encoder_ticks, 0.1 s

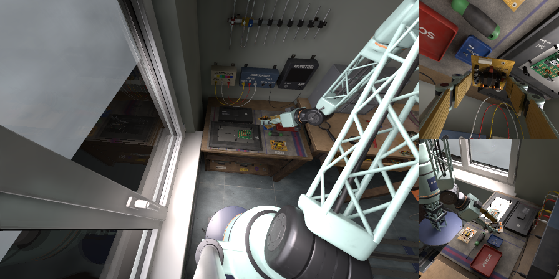R joints 26 53 126 117 40 5, 742 -140 119, 52 37 -77, -54 84 4, 79. Torso joints 211. Camera 49 216 882, 54 5 -84, 9 -100 0
2349,2652,3484,3382,2500,2103,79,211

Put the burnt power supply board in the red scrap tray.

2364,2653,3482,3497,2496,2075,68,211
